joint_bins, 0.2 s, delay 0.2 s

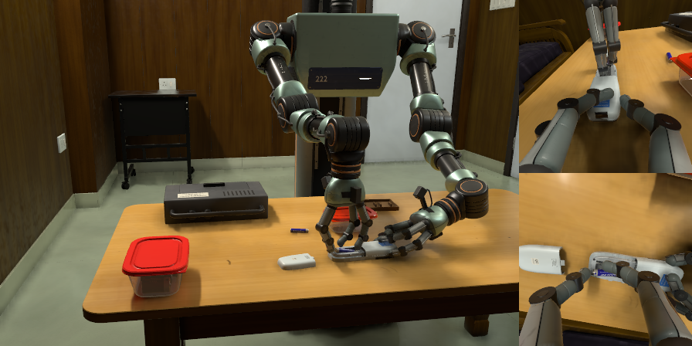R joints 48 -10 46 -7 -94 -103, 641 -139 34, 0 0 -100, -34 94 0, 30, tips 0 -30 145, 12 3 143, -12 32 147. L joints 37 -6 36 70 -69 -22, 624 -36 22, 20 -92 -35, -98 -14 -17, 25, tips 0 28 145, 12 3 142, -12 -32 147. Torso joints 362. Base. Camera 1540 -407 420, -96 10 -24, 10 99 0

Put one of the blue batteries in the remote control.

128 128 128 128 128 128 91 128 129 128 128 130 128 128 126 128 128 128 128 128 128 128 21 128 128 128 128 128 128 128 129 127 128 128 128 128
